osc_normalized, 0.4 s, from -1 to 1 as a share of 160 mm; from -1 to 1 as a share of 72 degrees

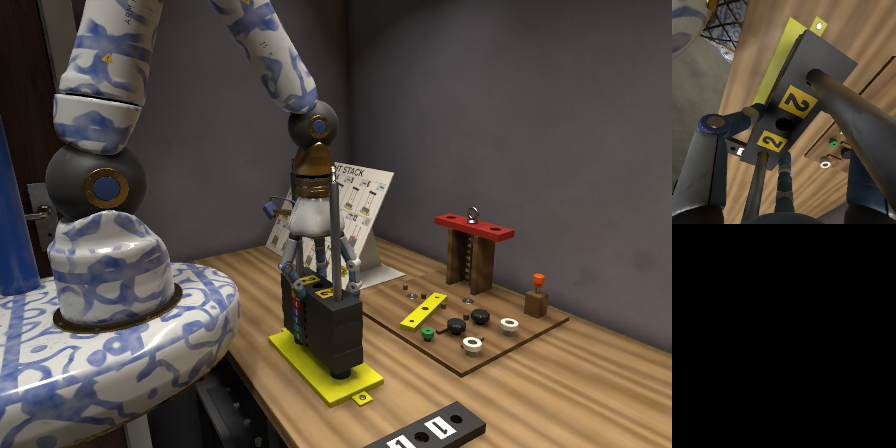R 340 -57 143, -2 -1 -100, 100 -5 -2, 80, tips 0 -31 149, 44 29 148, -52 32 150. Base. Camera 21 -615 431, 52 81 -28, 84 -54 -3

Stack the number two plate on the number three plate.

[0.000, 0.000, 0.000, 0.000, 0.000, 0.000, -0.40, 0.000, -0.288, 0.079, 0.094, 0.198, 0.017, -0.056, 0.161, 0.013, 0.000, 0.000, 0.000]
